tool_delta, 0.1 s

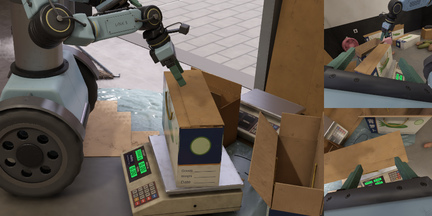R 75 663 1493, 50 86 2, 5 -1 -100, 81. L -110 591 1845, 55 7 -83, -77 43 -47, 110. Camera 1109, 1 46 89, 100 -3 0

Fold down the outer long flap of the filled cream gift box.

R503500480500500500529 L500500500
